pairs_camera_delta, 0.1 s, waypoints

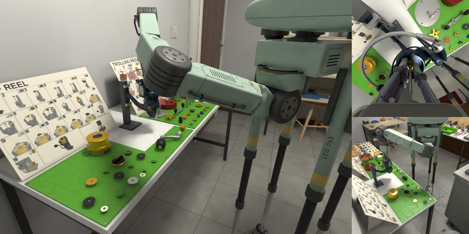R -104 -133 836, 0 91 41, 91 -17 39, 12. Base. Camera 431, 1 -91 -41

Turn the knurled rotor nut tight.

position x=+0 y=-1 z=+0 rotation rx=+0.0 ry=+0.3 rz=+0.0 grip=+1 | base forward=+0 left=+1 turn_left=+0.0
